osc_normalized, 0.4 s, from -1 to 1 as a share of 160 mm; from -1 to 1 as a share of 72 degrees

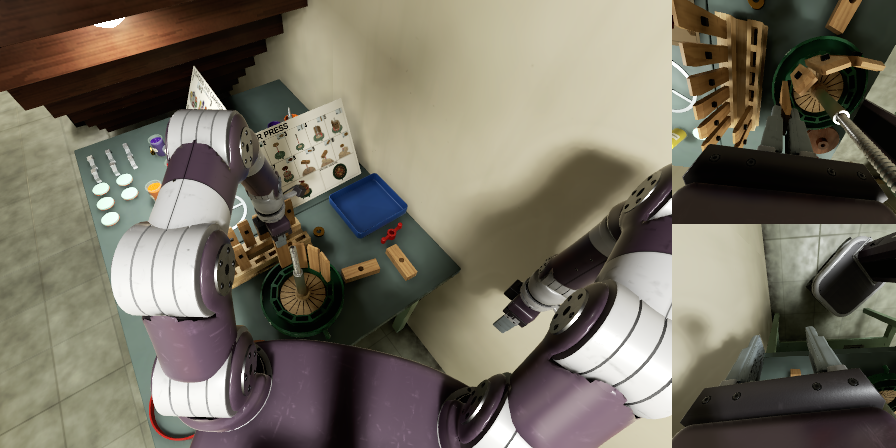R 339 -342 216, 0 0 -100, -78 63 0, 60. L 431 249 235, 0 0 -100, -72 -69 0, 11. Base. Camera 13 13 973, 56 11 -82, 19 -98 0

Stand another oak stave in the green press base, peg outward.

[0.000, 0.000, 0.000, 0.000, 0.000, 0.000, -0.27, -0.035, -0.041, -0.012, 0.000, 0.000, 0.000, 1.00, 0.000, 0.000, 0.000]
